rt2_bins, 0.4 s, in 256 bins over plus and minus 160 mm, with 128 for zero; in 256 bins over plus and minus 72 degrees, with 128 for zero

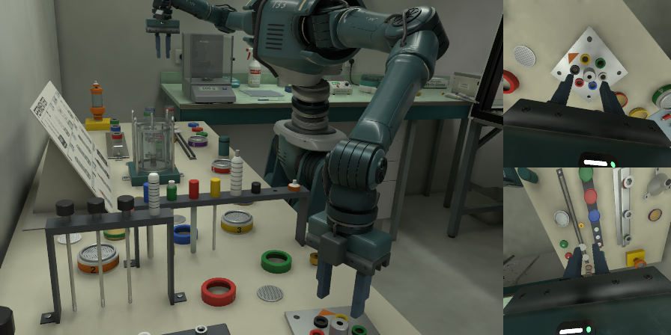R 360 -418 329, -1 0 -100, 100 0 -1, 20. L 253 704 71, -1 0 -100, -42 91 0, 50. Base. Camera 568 1168 449, -32 -89 -32, -95 32 5

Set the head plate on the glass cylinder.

0 128 128 128 128 128 128 208 128 129 124 128 128 128 139 128 128 128
